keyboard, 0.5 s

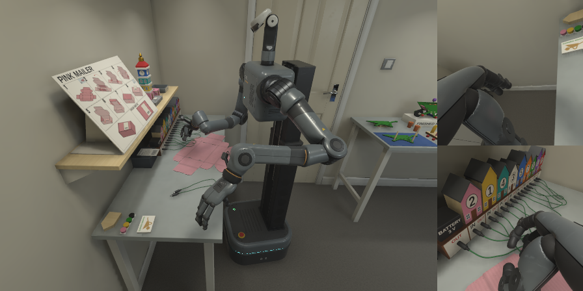R -223 633 1151, -45 88 -14, -19 6 98, 12, tips 17 26 108, 26 67 109, 6 44 75, -13 40 67. L -17 569 513, 0 100 0, 80 0 60, 96, tips 17 13 122, 29 -106 123, 6 -107 125, -18 -107 121. Base. Camera 743, 0 51 86, 100 0 0

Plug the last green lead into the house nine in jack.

R> s1 x1 L> d1 s1 B 0 0 8.7
